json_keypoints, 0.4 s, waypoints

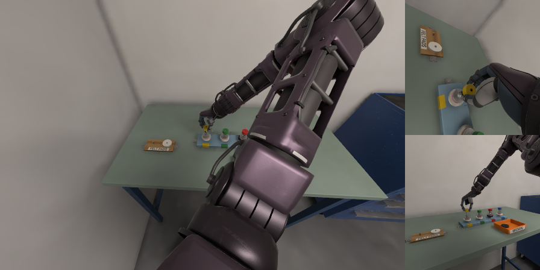R 293 -478 951, 1 0 -100, 94 -35 1, 19, tips 13 23 104, 20 55 105, 5 56 105, -8 35 47, -18 35 43. Base. Head -61 46. Camera 88 -74 1371, 34 -61 -72, -88 -48 0
{"arm": {"points": [292.0, -478.1, 1070.8, 274.3, -471.5, 950.7, 311.2, -485.3, 951.0], "thumb": [13.0, 23.1, 104.3], "index": [20.3, 54.6, 105.1], "middle": [4.6, 55.6, 105.2], "ring": [-8.1, 35.0, 47.0], "little": [-18.2, 34.8, 43.0]}, "base": [0.0, 0.0, 0.000], "head": [-1.067, 0.803]}

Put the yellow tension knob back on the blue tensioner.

{"arm": {"points": [291.5, -478.7, 1063.1, 280.7, -474.6, 943.1, 303.9, -483.4, 943.2], "thumb": [14.1, 41.7, 98.6], "index": [18.8, 45.6, 102.5], "middle": [4.5, 45.9, 101.6], "ring": [-8.3, 34.4, 47.4], "little": [-17.9, 34.8, 42.9]}, "base": [-0.1, 0.0, 0.000]}
